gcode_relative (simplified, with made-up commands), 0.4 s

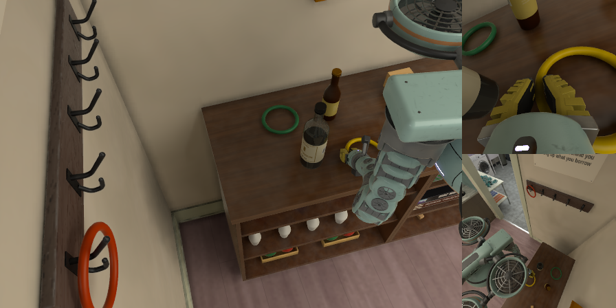R 211 -341 36, 13 -80 -58, -99 -8 -12, 11. Camera 617 497 1262, 3 -58 -81, -100 4 -7

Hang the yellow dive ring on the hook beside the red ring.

G91 G1 X-16.1 Y-1.7 Z41.1 A1.5 B-16.7 C-0.3 S5.8
